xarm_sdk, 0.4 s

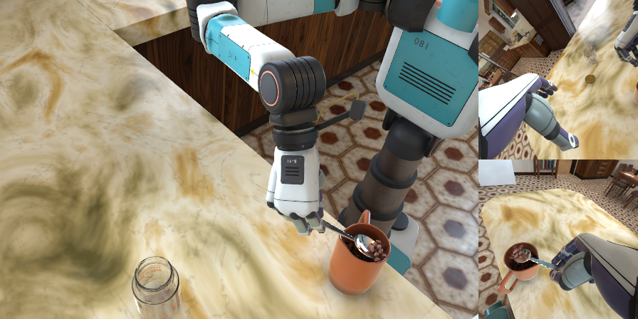R 454 61 137, -36 20 -91, 81 54 -20, 7, tips 15 37 122, 23 61 122, 7 56 122, -8 29 64, -17 31 57. L 527 312 285, 0 0 -100, -87 50 0, 93, tips 15 10 122, 21 -103 119, 4 -105 123, -13 -106 119, -28 -102 98. Camera 810 234 658, -48 -48 -73, -75 65 6
right.set_servo_cartesian([453.7, 60.7, 137.0, -167.6, -20.9, 119.3])
right.set_gripper_position(63)
right.move_thumb(15.0, 36.6, 121.9)
right.move_index(22.8, 60.6, 122.2)
right.move_middle(6.6, 56.4, 122.4)
right.move_ring(-7.7, 28.8, 64.2)
right.move_little(-16.7, 31.0, 56.7)
left.set_servo_cartesian([526.6, 311.9, 284.8, 179.9, 0.0, -119.8])
left.set_gripper_position(850)
left.move_thumb(15.0, 9.7, 122.0)
left.move_index(21.2, -103.4, 119.0)
left.move_middle(4.0, -104.9, 122.9)
left.move_ring(-12.5, -105.6, 119.4)
left.move_little(-28.3, -101.5, 98.4)

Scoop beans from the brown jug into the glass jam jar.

right.set_servo_cartesian([453.3, 60.2, 136.9, -167.6, -20.9, 119.3])
right.set_gripper_position(0)
right.move_thumb(17.6, 53.5, 114.9)
right.move_index(22.0, 50.9, 119.3)
right.move_middle(6.5, 54.2, 121.4)
right.move_ring(-8.1, 29.2, 62.4)
right.move_little(-16.0, 30.9, 57.8)
left.set_servo_cartesian([526.9, 311.1, 284.8, 179.9, 0.0, -119.9])
